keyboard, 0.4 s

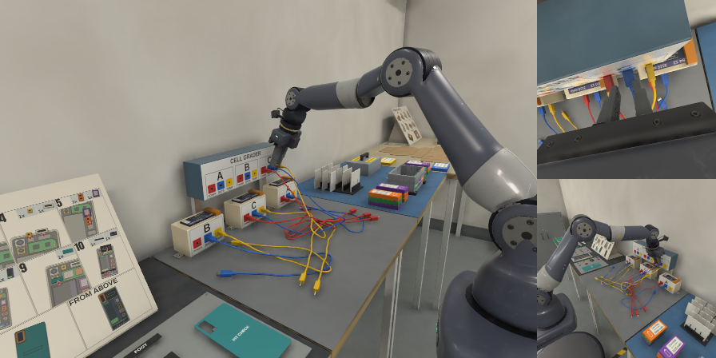R 18 225 983, -34 91 25, 60 0 80, 22. Base. Camera 410, -1 28 96, 100 4 0

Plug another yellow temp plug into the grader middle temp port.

> a34 s71 q5
